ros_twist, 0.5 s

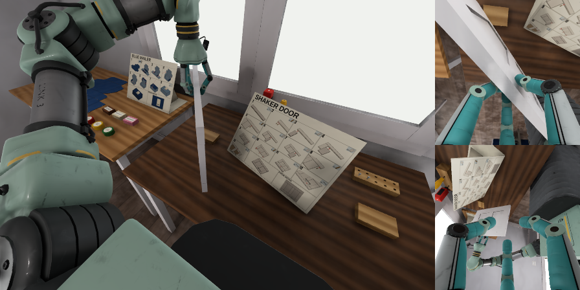R 399 -197 479, 0 57 -82, -98 17 12, 46, tips 0 -31 147, 27 15 147, -27 15 147. L 490 381 344, -2 -2 -100, 58 -81 1, 11, tips 0 22 147, 2 -7 145, -8 -7 143. Base. Head 32 44. Camera 97 45 592, 61 38 -70, 53 -85 0

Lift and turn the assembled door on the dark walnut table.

right_twist: {linear: {x: 0.000, y: 0.001, z: 0.000}, angular: {x: 0.00, y: 0.00, z: 0.00}}
right_gripper: {position: 0.046}
right_thumb: {thumb_x: 0.000, thumb_y: 0.000, thumb_z: 0.000}
right_index: {index_x: 0.000, index_y: 0.000, index_z: 0.000}
right_middle: {middle_x: 0.000, middle_y: 0.000, middle_z: 0.000}
left_twist: {linear: {x: 0.034, y: 0.161, z: -0.028}, angular: {x: -0.02, y: -0.01, z: -0.39}}
left_gripper: {position: 0.010}
left_thumb: {thumb_x: 0.000, thumb_y: 0.000, thumb_z: 0.000}
left_index: {index_x: 0.000, index_y: 0.000, index_z: 0.000}
left_middle: {middle_x: 0.000, middle_y: 0.000, middle_z: 0.000}
cmd_vel: {linear: {x: 0.000, y: 0.000}, angular: {z: 0.000}}
head: {pan: 0.00, tilt: 0.00}
